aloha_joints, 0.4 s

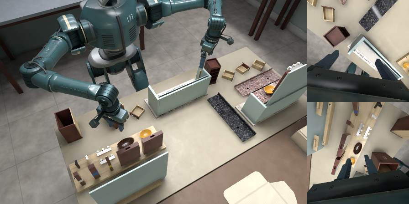R joints 104 38 -99 83 -78 91 -81, 526 -206 240, 0 1 -100, -81 -59 0, 40. L joints 106 75 -93 113 100 -100 69, 386 352 251, 0 -2 -100, 50 -86 1, 110. Torso joints 381. Base. Camera 1005 -293 1039, -52 28 -81, 48 88 0
[1.859, 1.317, -1.626, 1.978, 1.743, -1.738, 1.204, 1.00, 1.819, 0.663, -1.724, 1.452, -1.368, 1.591, -1.421, 0.36, 0.381, 0.000, 0.000, 0.000]

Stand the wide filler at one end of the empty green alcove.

[1.859, 1.317, -1.626, 1.978, 1.743, -1.738, 1.205, 1.00, 1.740, 0.714, -1.757, 1.196, -1.421, 1.544, -1.344, 0.36, 0.381, 0.000, 0.000, 0.000]
